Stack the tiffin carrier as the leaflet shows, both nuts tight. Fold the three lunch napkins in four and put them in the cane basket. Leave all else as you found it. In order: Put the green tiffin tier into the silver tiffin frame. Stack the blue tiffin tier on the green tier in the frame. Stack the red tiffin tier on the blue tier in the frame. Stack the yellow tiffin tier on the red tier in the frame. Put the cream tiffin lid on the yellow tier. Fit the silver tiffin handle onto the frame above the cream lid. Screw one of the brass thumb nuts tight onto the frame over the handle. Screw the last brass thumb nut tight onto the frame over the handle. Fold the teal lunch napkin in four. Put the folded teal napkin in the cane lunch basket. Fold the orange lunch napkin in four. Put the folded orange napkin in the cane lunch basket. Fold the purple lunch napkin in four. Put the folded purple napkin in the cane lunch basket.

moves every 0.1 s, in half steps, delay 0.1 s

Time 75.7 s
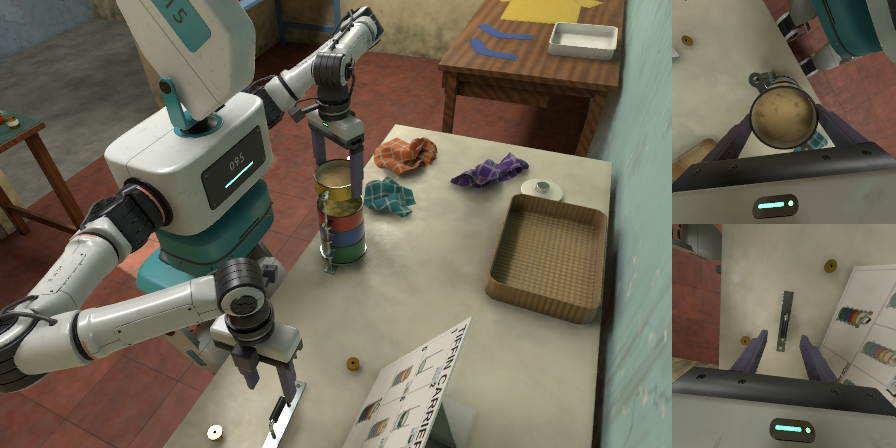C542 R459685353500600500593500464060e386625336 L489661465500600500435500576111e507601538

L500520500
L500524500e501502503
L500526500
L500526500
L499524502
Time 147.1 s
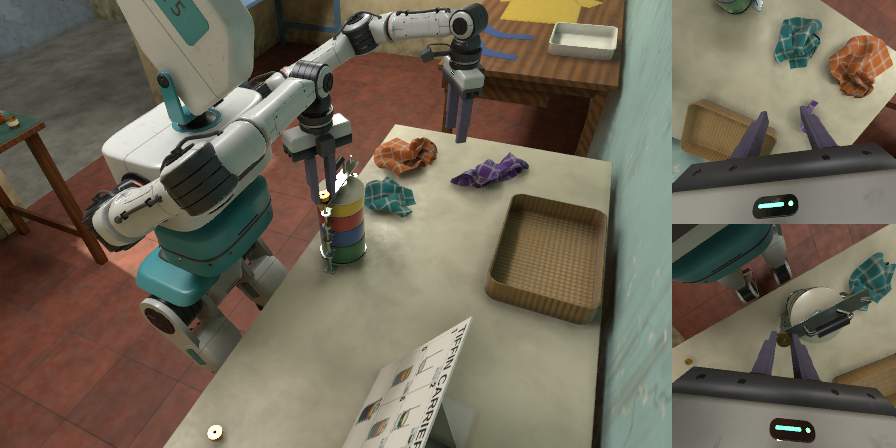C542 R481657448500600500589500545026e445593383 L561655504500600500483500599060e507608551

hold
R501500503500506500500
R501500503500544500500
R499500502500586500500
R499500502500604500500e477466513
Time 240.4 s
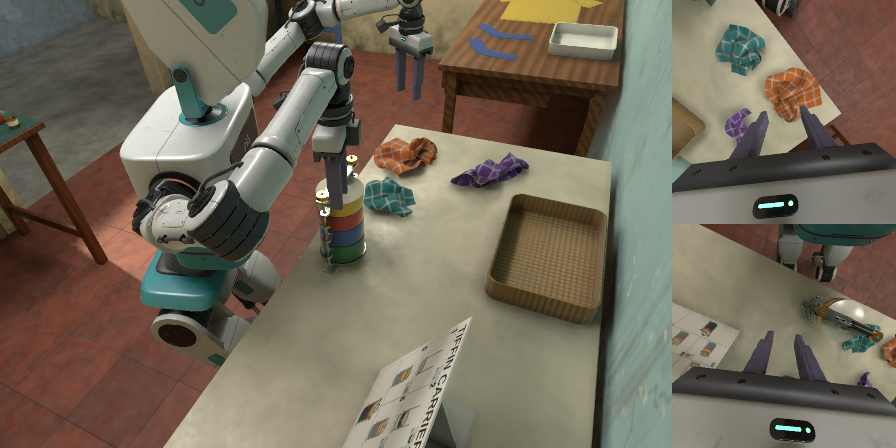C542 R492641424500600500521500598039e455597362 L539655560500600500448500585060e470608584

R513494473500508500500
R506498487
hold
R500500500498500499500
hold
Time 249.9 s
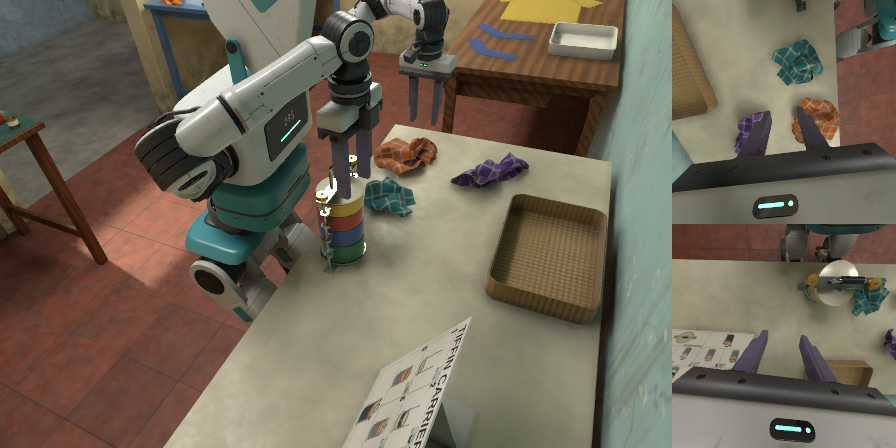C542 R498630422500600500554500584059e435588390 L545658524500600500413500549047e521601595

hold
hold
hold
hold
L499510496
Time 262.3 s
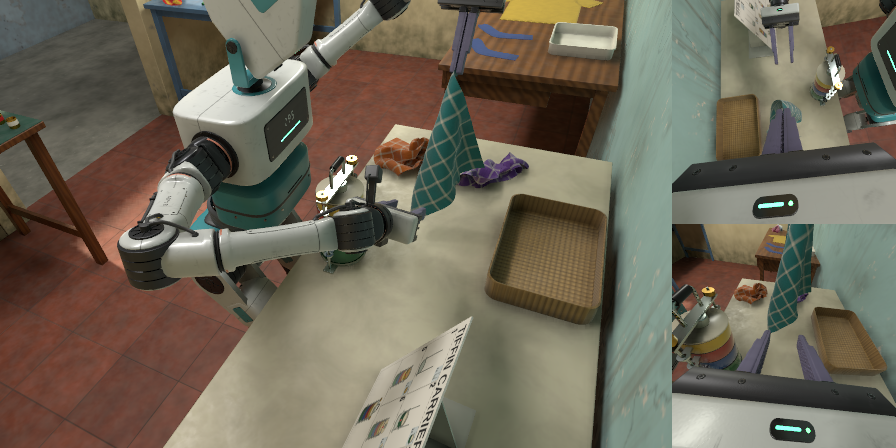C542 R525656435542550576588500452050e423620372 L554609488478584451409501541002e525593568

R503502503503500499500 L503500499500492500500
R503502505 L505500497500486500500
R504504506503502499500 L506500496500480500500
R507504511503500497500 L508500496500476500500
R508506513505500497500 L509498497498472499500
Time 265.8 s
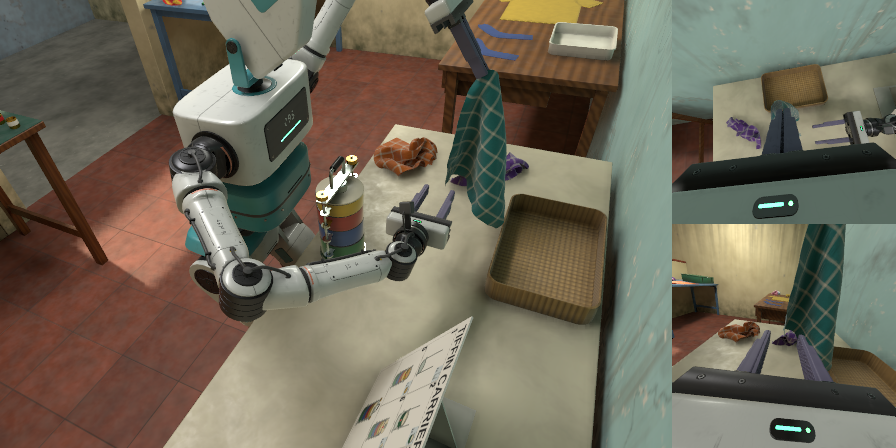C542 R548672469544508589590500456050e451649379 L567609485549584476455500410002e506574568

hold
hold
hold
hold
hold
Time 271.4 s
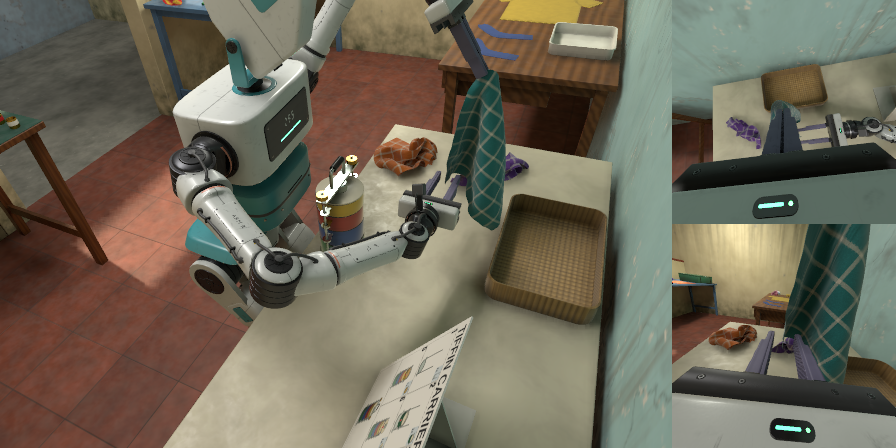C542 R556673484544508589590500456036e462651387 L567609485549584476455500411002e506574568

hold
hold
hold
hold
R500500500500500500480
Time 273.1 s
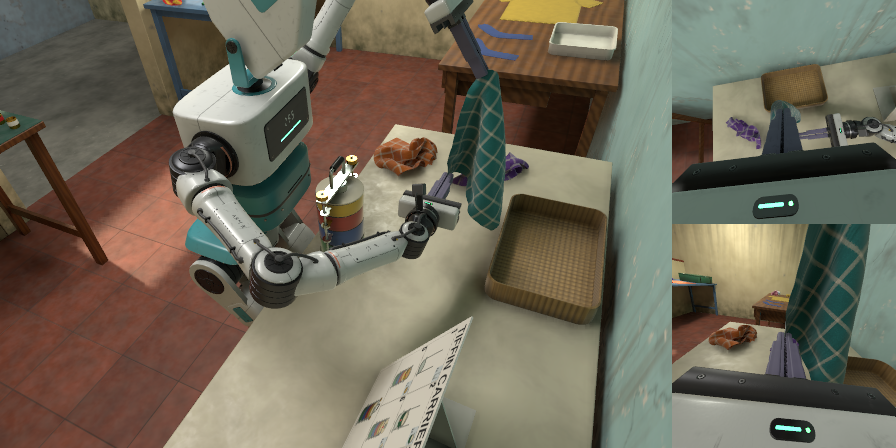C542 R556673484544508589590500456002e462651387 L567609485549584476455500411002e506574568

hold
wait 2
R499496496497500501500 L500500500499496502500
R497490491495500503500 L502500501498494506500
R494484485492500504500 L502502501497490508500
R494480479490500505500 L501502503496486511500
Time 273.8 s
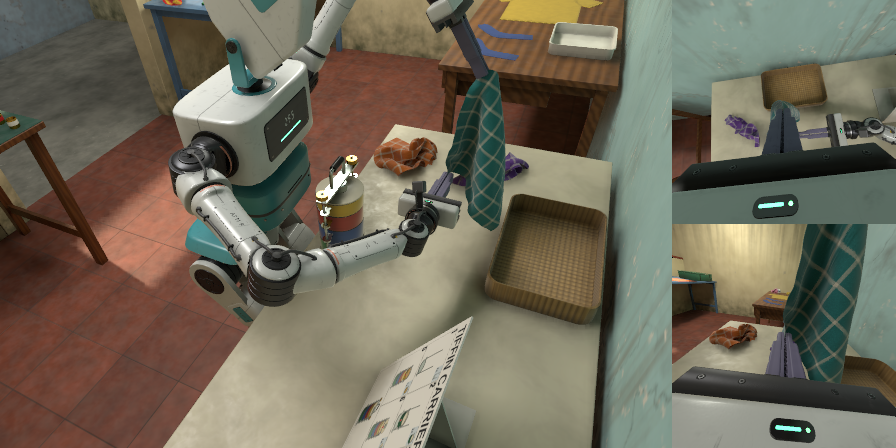C542 R555671482544513589590500456002e462647386 L568609485547585477461497408002e507574566

R494472473488498504500 L503504503495480515500
R493468470485498506500 L503506503494478517500
R492468468485500508500 L503508503494476519500
R490468465484500509500 L503506503493474521500
R492468466482498509500 L505508504493474521500
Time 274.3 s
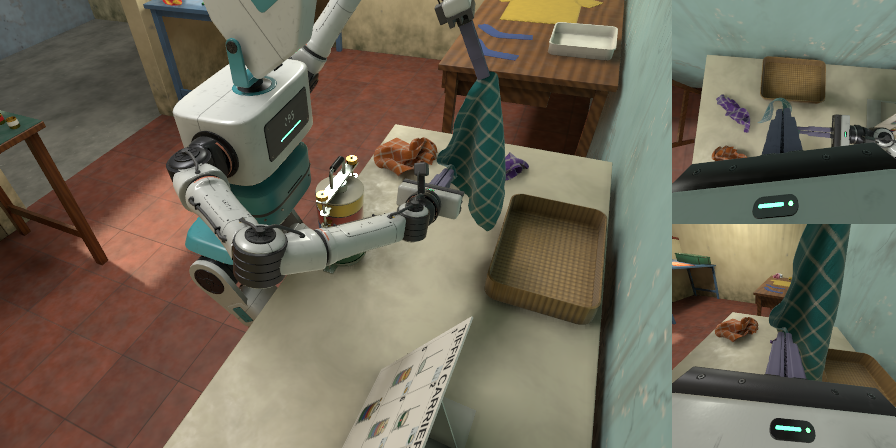C542 R553663474542527587590500456002e458630383 L568611486536591481481487403002e510575560

R494468466483498507500 L506510502492476518500e504504480
R494470466485500508500e487438506 L506510502492476518500
R494470466485500508500 L503510503494474519500
R494472468482498509500 L504512501493474521500
R494474466482498509500 L506514502493474521500e526524485
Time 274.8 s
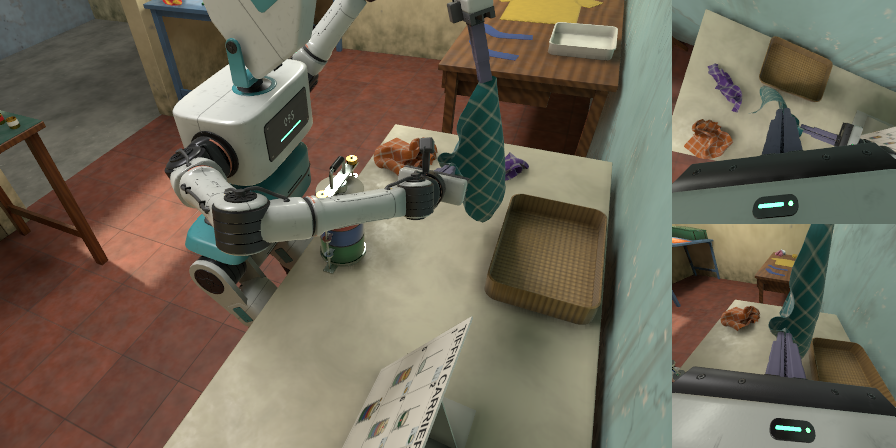C542 R551654464539543581590500457002e455613385 L570614486523595481509479403002e512578554

R496474467483500507500 L505514504493474521500
R496476467483500507500 L505516504493476521500
R496476469485500508500 L504516501492476518500
R496478467485500508500 L506518500492474518500
R498480468483498507500 L506518502493474521500
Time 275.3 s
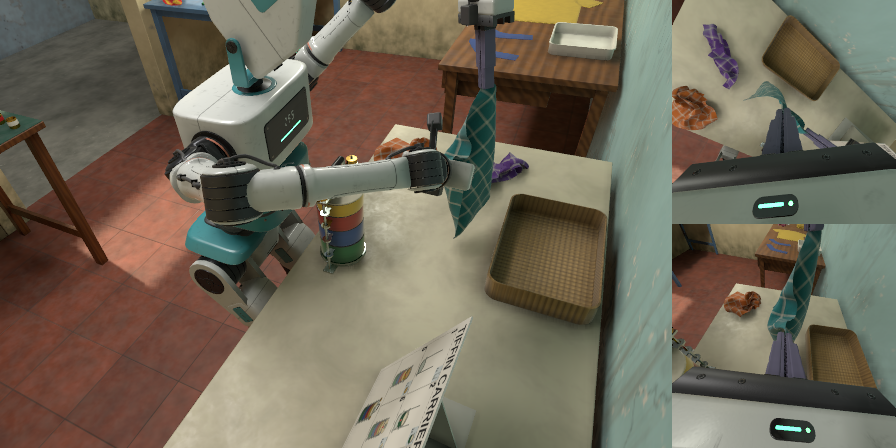C542 R550648455535558574590500457002e453603389 L571618487509597478536476410002e518583552

R498480468482498509500 L506518502493476521500
R498480468482500509500 L506520502493476521500
R497482470485500508500 L506520502493474521500
R500484468485500508500e508474526 L506522502494474519500
R500484468483498507500 L506522502494474519500
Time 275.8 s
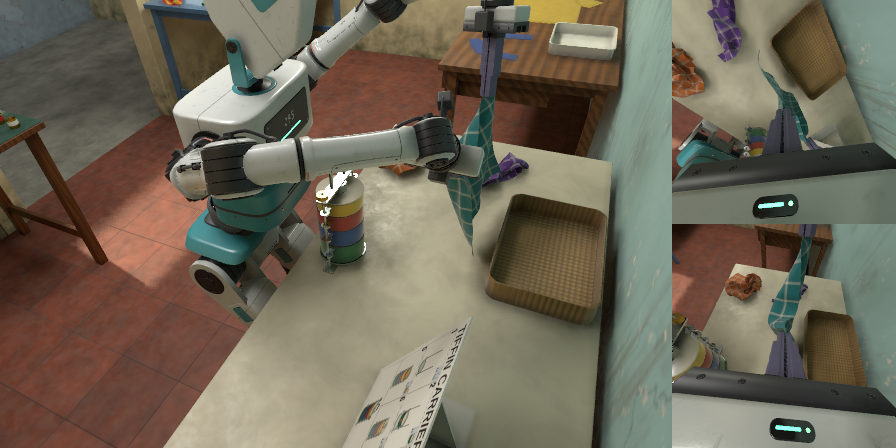C542 R550642446529571564591500458002e455596395 L573624487496596472561480423002e523589551

R499484470483498507500 L506522502491474520500
R499486470483500507500 L508524501491476520500
R502488469485500508500e518500516 L506526500493476521500
R502490469485500508500e522502516 L506526500494476519500e520528517
R501494471485500508500 L506526500494476519500e522530524
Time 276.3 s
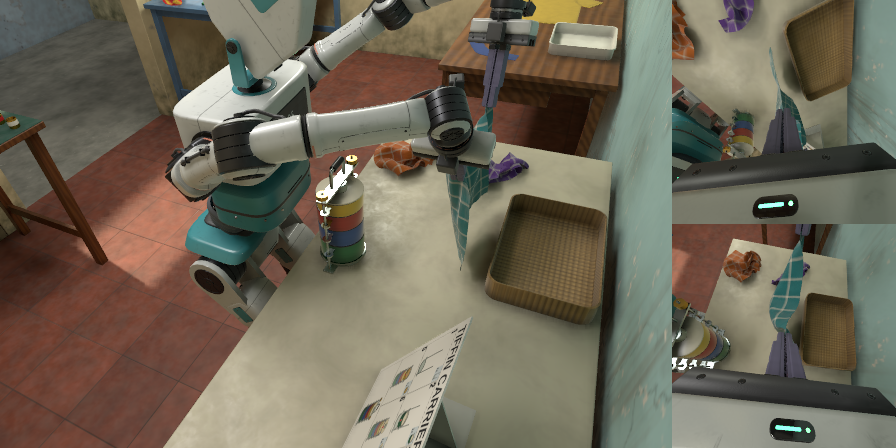C542 R550638437523583551591500459002e459593400 L575631487485591462582490444002e528595554

R503492473483500507500 L506526502494476519500
R502494475485498506500 L506522502492480516500
R503496480490498505500 L504518499494484513500
R502496488492500504500 L503514499497488509500
R501498492 L502508501
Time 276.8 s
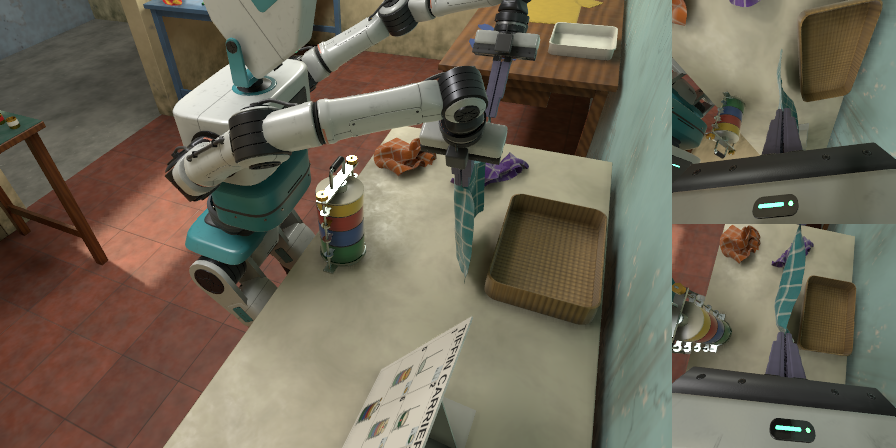C542 R550637431519589542591500459002e464592406 L576636488480587455591499458002e531600560

R499498496497500501500 L500504500499498502500
hold
R500502500500500500500
hold
hold
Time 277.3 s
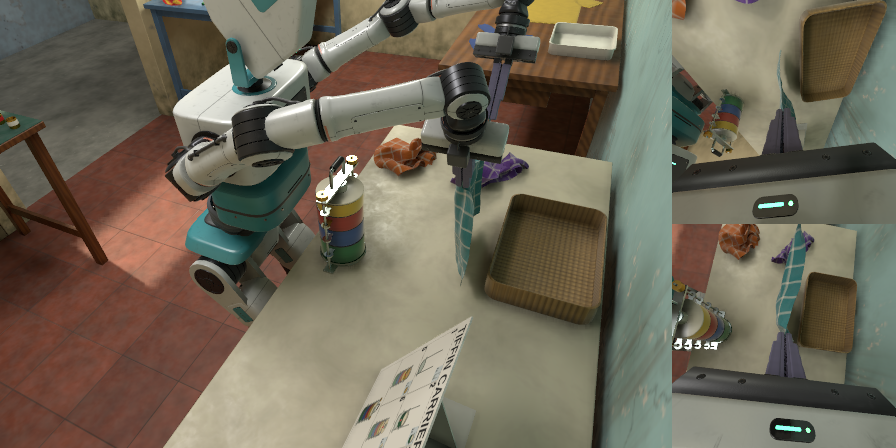C542 R550637431518589541591500459002e464592406 L576637488480587454591499458002e531601560

hold
hold
hold
hold
hold
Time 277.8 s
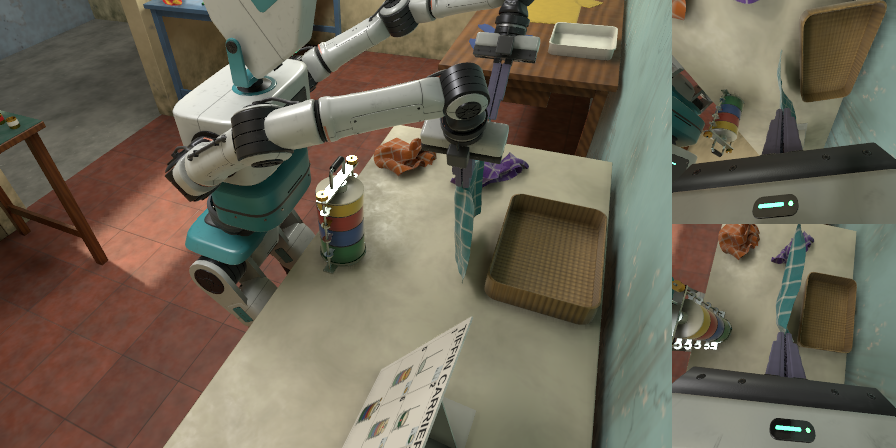C542 R550637431518589541591500459002e464592406 L576637488480587454591499458002e531601560

hold
R503502499 L502502501
R505504497 L504504499
R507508498 L509508497
R508512496 L509512497
R508514494 L508514496
R506514496 L507512498
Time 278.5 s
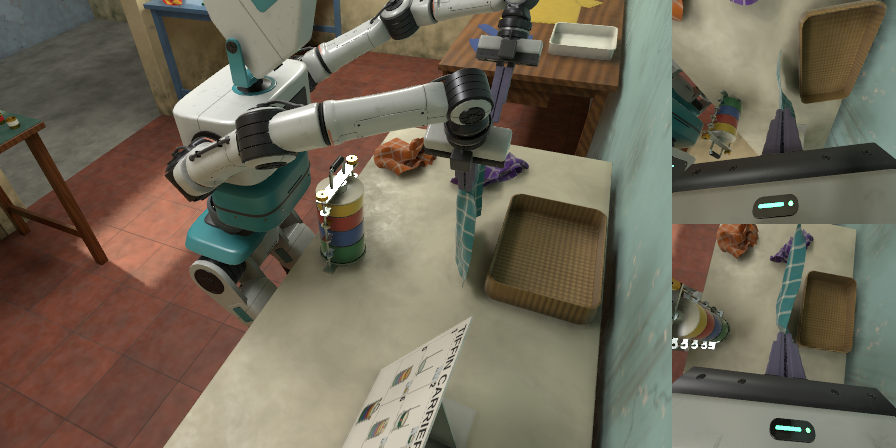C542 R552639430518589541591500459002e466594407 L578639487479587454591500458002e532602558

R503514499 L504514499
R498514499 L499514502
R496514501 L494514504
R491514503 L492514504e503510522
R488514504 L490516505
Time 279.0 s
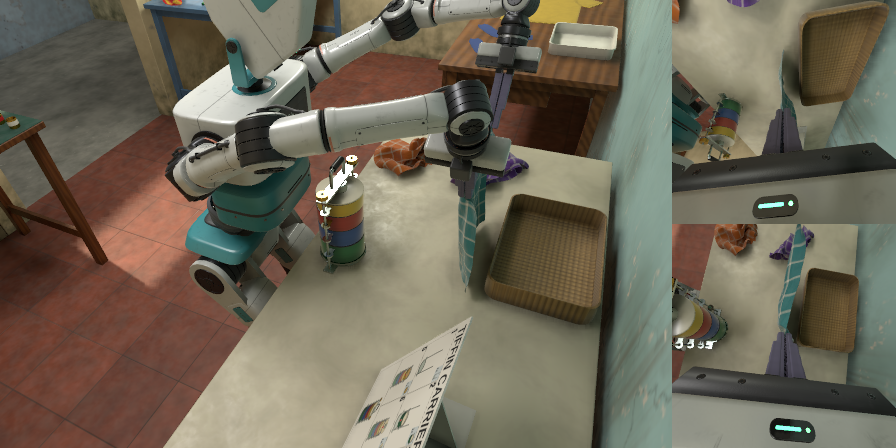C542 R551643430518589541591500459002e464594404 L577643488480587454591499458002e533604562

R485516506 L487518508
R483518507 L484516509
R479520508 L480518510
R475522511 L475522513
R473522512e473506472 L472524514
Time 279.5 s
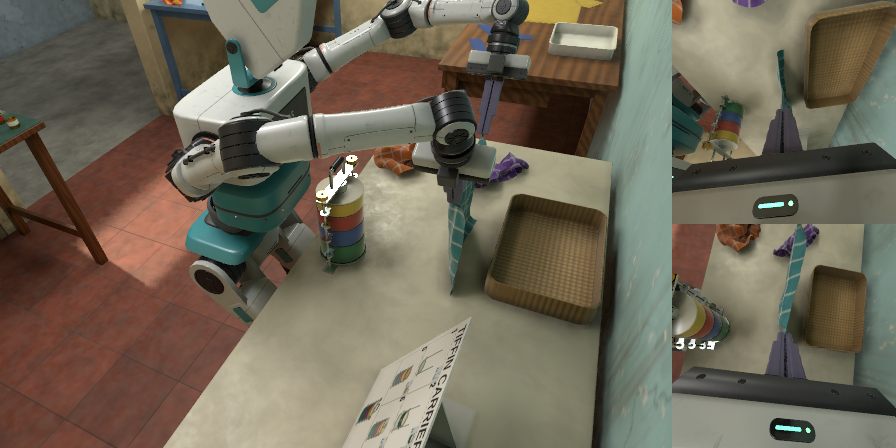C542 R545649433519589541591500459002e459593400 L571649490480587454591499458002e532605571

R468524513e473514466 L470526515
R466530514 L468528515
R465532518 L465532516
R462534519 L462536519
R458540518 L460540520
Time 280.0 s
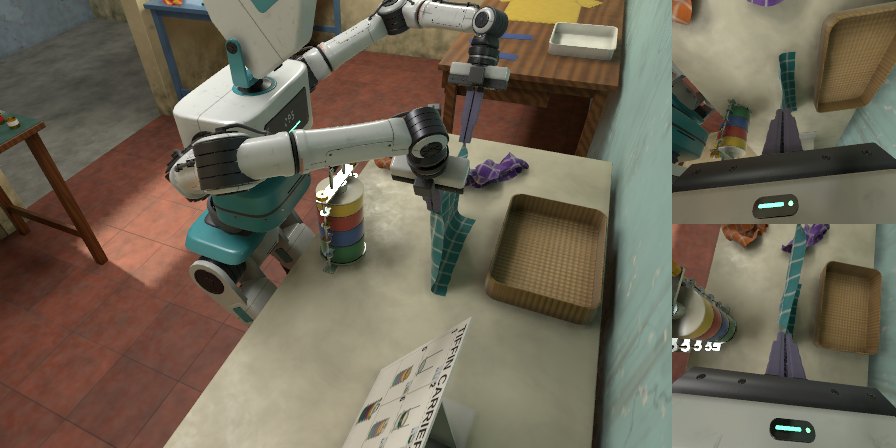C542 R535658437519589541591500459002e451595392 L562658495480587454591499458002e530608584

R456544517 L458542520
R456546519 L457546522e486512542
R455548521 L455550521
R458548520e478520476 L458548520
R461544516 L462544519
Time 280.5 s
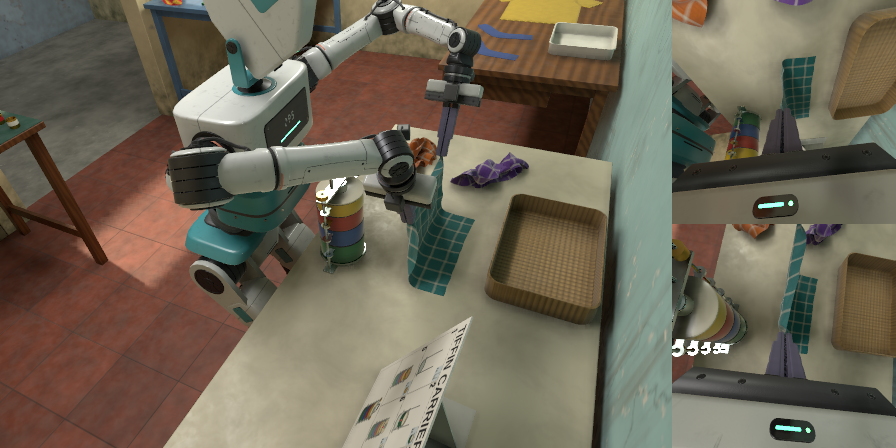C542 R524670442519589541591500459002e443598386 L551670500480587454591499458002e526612596

R471534511 L472534514
R482520509 L482522509
R492510504 L492510504
hold
L500500500
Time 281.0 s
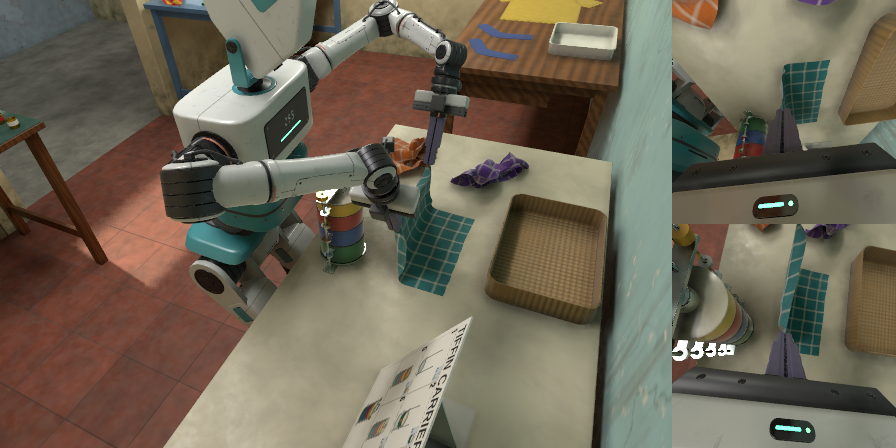C542 R520676444519589541591500459002e441600384 L546675502480587454591499458002e525615599

hold
hold
hold
hold
hold
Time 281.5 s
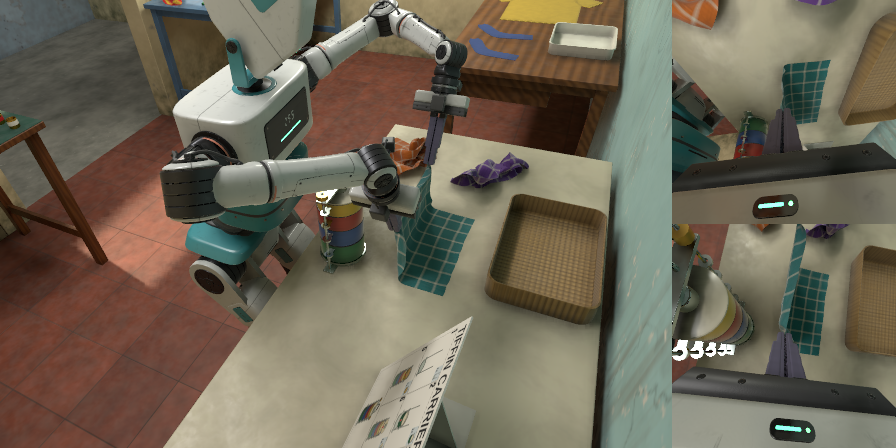C542 R520675444518589541591500459002e441600384 L546675502480587454591499458002e525615599

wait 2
R503502499 L505502497
R506504496 L509504497
R513508492 L515508492
R518512491 L521510488
R521514488 L524514485
R523516487 L527516484
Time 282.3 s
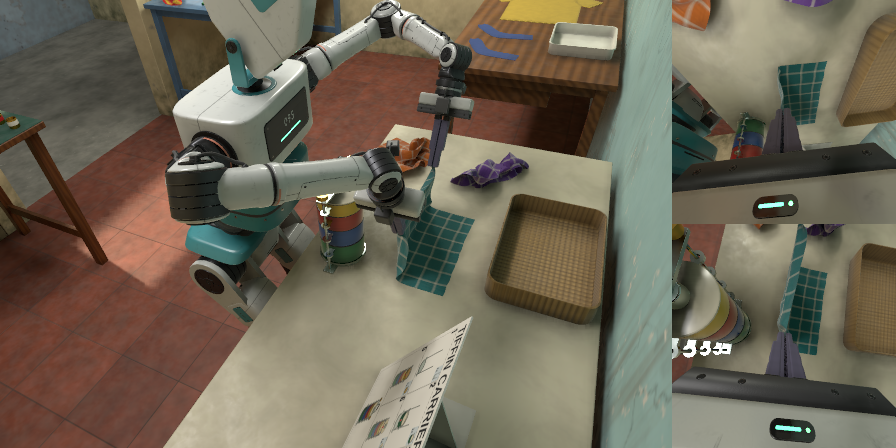C542 R523678442518589541591500459002e444602384 L550677500479587454591500458002e527615595

R525520487 L528520484
R526520485 L530520485
R526522485 L530522485
R525524487 L528524484501498498500
R523526487 L528526486e510502476
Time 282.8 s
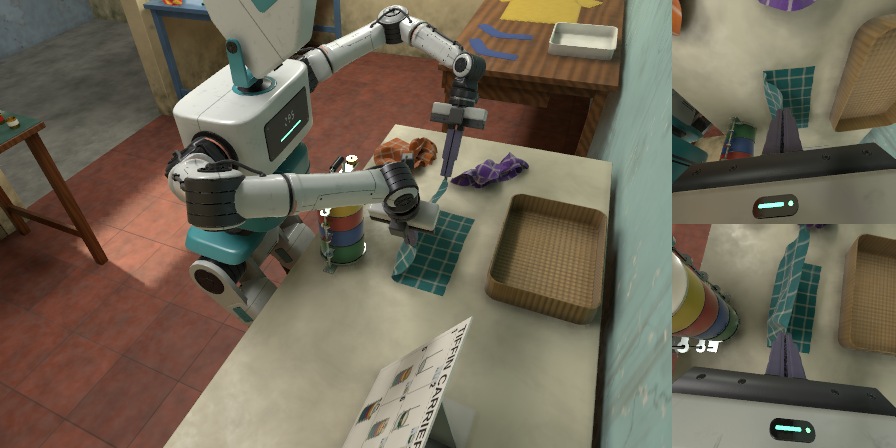C542 R530683438518589541591500459002e450606385 L558683496479587454591500458002e532618588

R523526489 L528526486
R523526489 L528526486
R523528489 L525530487
R521532488e519512506 L523532487
R518532489 L523530487
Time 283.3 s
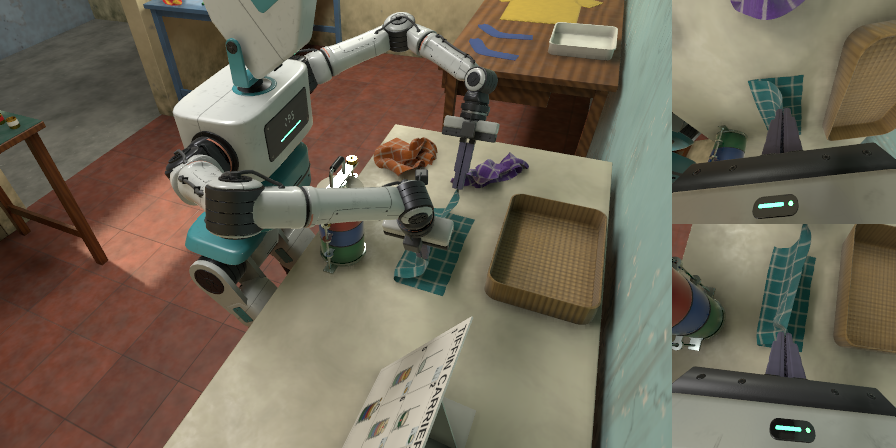C542 R536691435518589541591500459002e455611386 L566691492480587455591499459002e535621581

R518532491 L523532489
R516534491 L518534489
R515534492 L518534491
R513536494 L515534492
R510536495 L512538496
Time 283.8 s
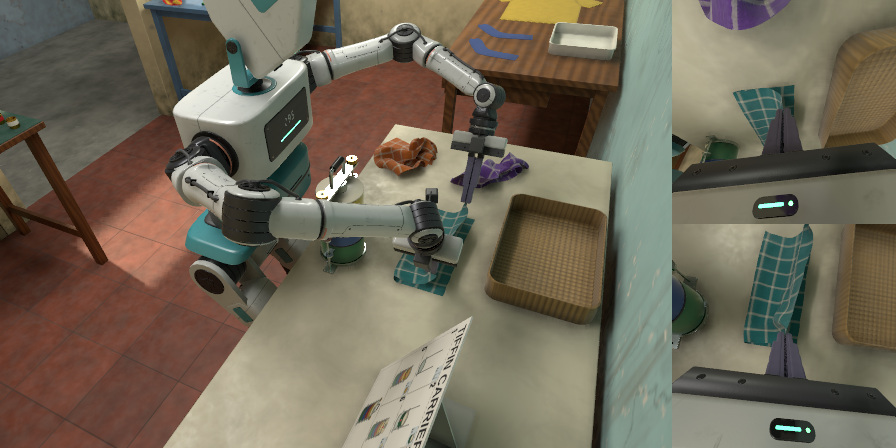C542 R541700433518589541591500459002e460616387 L571700489480587455591499459002e537627575

R508536496 L509538497
R506534496 L506534496
R503530497 L503528497e503510491
R502520501 L503520499e503504491
R500514500 L502514501
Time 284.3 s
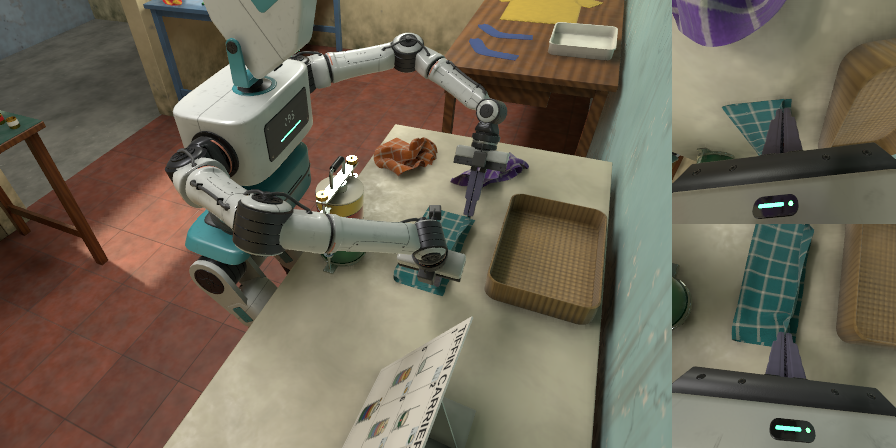C542 R542710432518589541591500459002e462621387 L573709488480587455591499459002e538631573

hold
L500502500
R500500500
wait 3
R500498500
R497494501 L497494501
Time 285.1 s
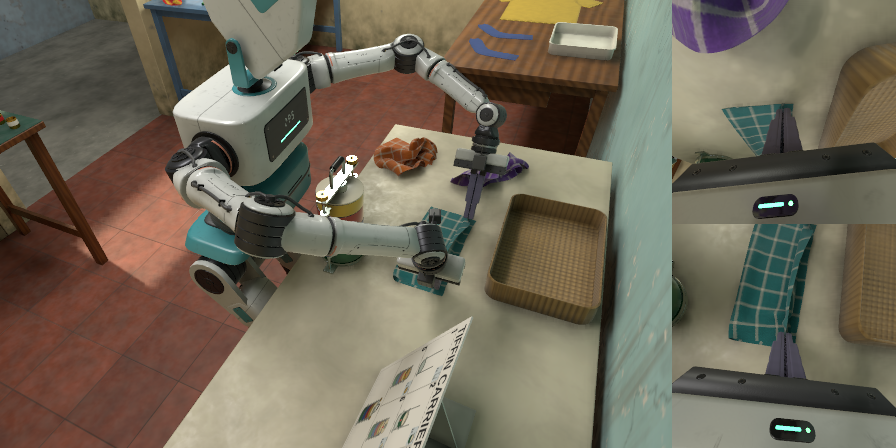C542 R542711432518589541591500459002e463622387 L573711488480587455591499459002e538631573

R492488504497500501500 L492486504
R485478506495500503500 L487478508
R482472509494500504500 L482474511499500502500
R478470510492500504500e488478498 L477470511
R475470511492500504500 L475468513
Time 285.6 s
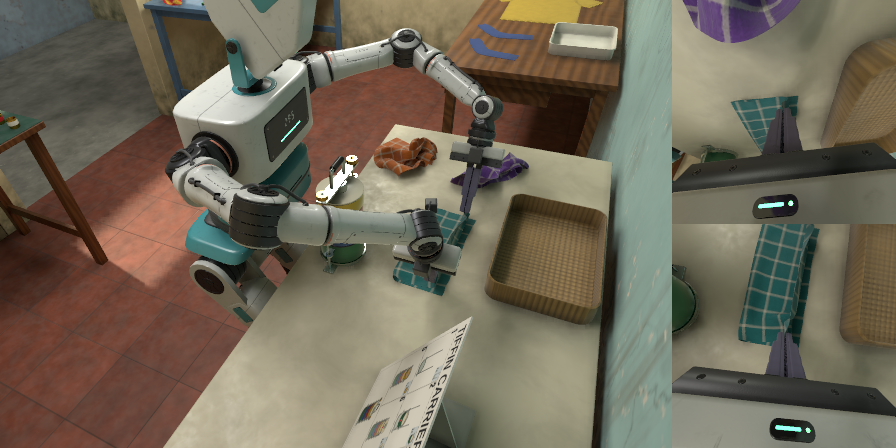C542 R539705433517591537591500459002e460616387 L569705490480587454591499459002e537628578

R473470512495500503500 L472466516
R472468514495500503500 L471468518
R470468515494500504500 L469468517
R468468515492498504500 L467468516
R463468515492498504500 L462466519e484476530
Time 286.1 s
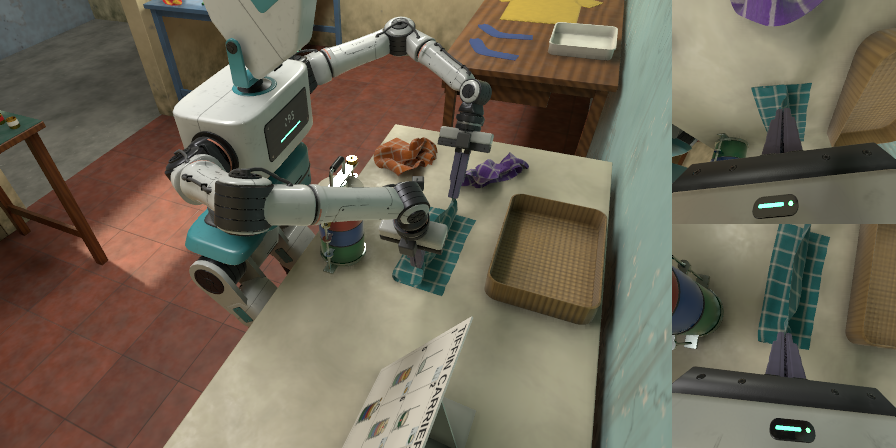C542 R530696437514594531591500459002e456608388 L561695494480587454591499459002e533622587

R462466519494500504500e480482496 L460466520
R461466521494500504500e480486496 L460466520
R462470519494500504500 L461470521
R467476516495500503500 L468474519
R477484511 L477482513
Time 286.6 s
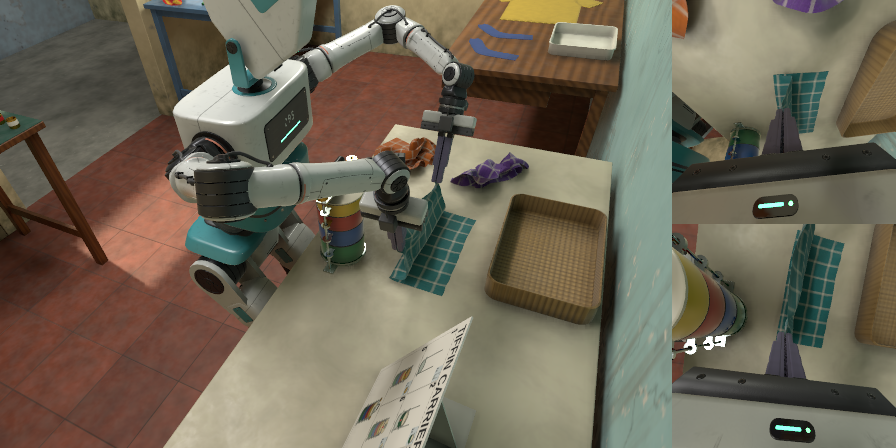C542 R519687443512596525591500459002e450602388 L549686500480587454591499459002e528618596

R492496504 L491494503
R504506499 L504506495
R513514494 L513514492
R518518489 L520518490
R521520488 L523520489
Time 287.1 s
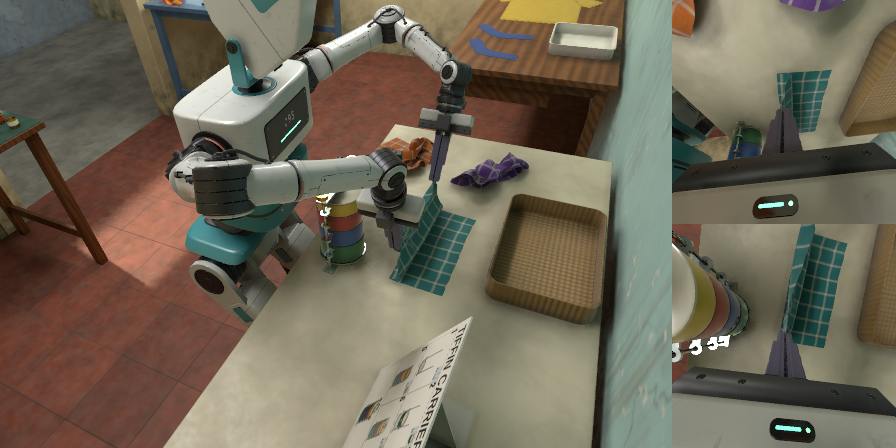C542 R521689441511596526591500459002e452603388 L551688499479587454591500459002e529619595

R521522488498500499500 L523524489
R521524488 L523524489501500498500
R523524489 L523524487
R523524489 L523524487
R523524489 L523524487
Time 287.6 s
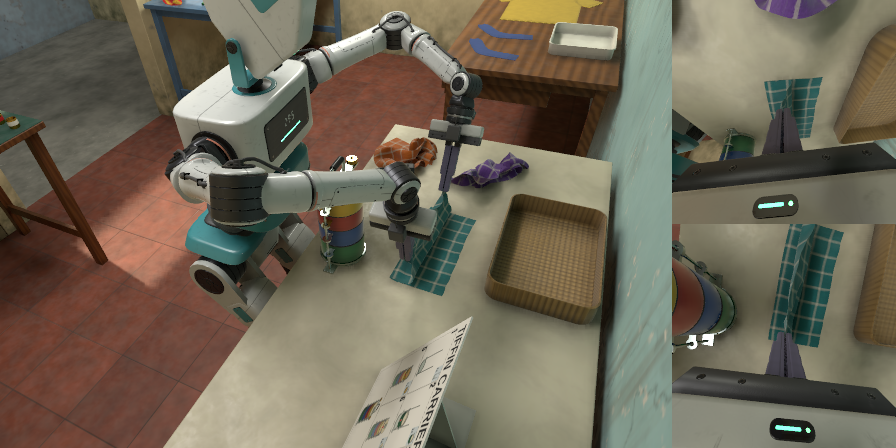C542 R527696438511596525591500459002e457607389 L558695496480587455591500458002e532622589

R523526489 L523526487
R523526489 L525526487e510506476
R521526486 L525528489
R521526486 L523526487
R523528487 L523528487
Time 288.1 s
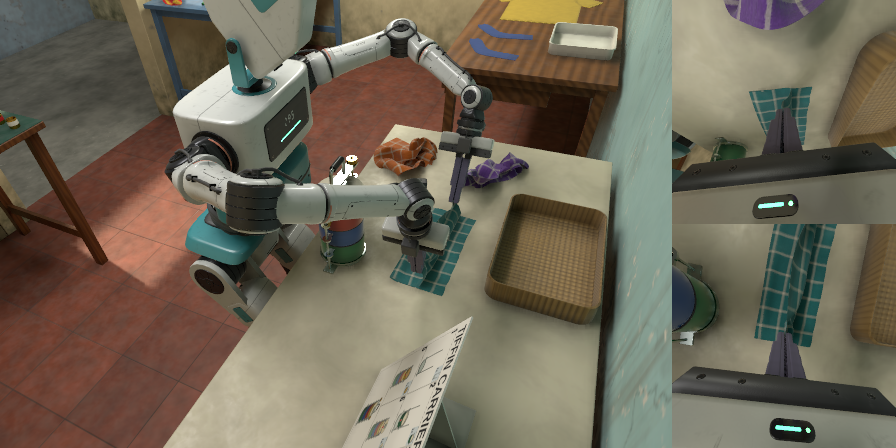C542 R533703435511596525591500459002e461612390 L564702492480587455591500458002e535625582

R525528489 L525528487
R523526489 L525528489
R521524488e518512510 L523526489
R516520491 L516520491
R510512495 L511512493
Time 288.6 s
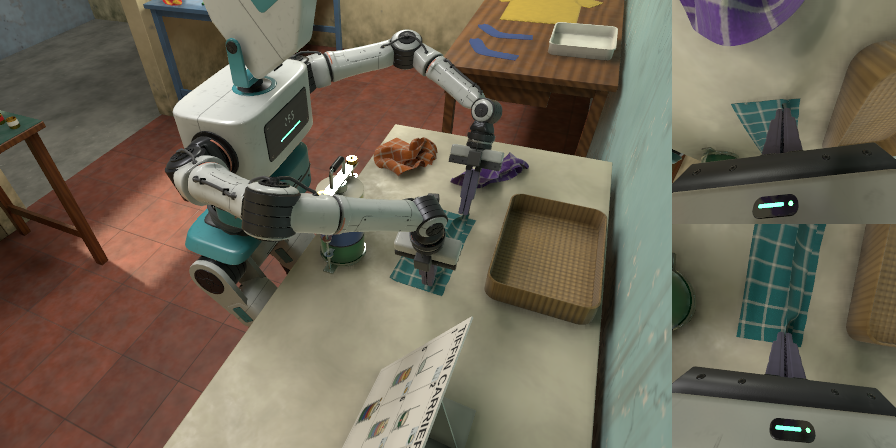C542 R539710432511596525591500459002e466617392 L570709489480587455591500458002e538630575

L506506496
R502502501
R500500500
hold
hold
hold
